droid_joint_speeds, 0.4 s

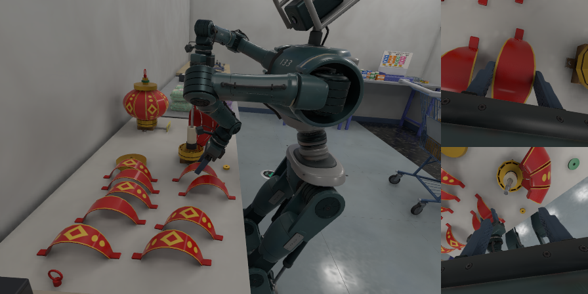R joints 111 51 -91 116 -72 97 95, 384 -191 1106, 0 1 -100, -47 -88 -1, 76. L joints 91 1 -128 114 45 -73 129, 368 -9 832, 50 -1 -86, -2 -100 0, 62. Torso joints 419. Base. Camera 322 871 1319, -3 -91 -41, -100 0 8

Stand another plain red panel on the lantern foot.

[-0.01, -0.04, 0.01, -0.01, 0.00, 0.00, -0.17, 0.67, 0.08, 0.04, 0.05, 0.07, 0.06, 0.00, -0.02, 0.48, 0.000, 0.000, 0.000, 0.000]
